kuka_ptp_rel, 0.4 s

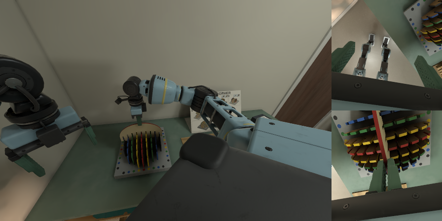R joints 96 49 -73 90 83 -100 -11, 521 -316 233, 0 -1 -100, 78 -63 0, 5. L joints 115 6 -78 86 -81 104 -98, 431 -31 358, 0 0 -100, 0 -100 0, 110. Torso joints 484. Base. Head -49 34. Camera 115 -67 624, 54 -62 -56, -75 -66 0

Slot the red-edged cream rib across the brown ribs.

R: PTP_REL {A1 -4.76, A2 -0.06, A3 -1.06, A4 -0.34, A5 -3.07, A6 4.78, A7 -0.47}
R: GRIP(0.0)
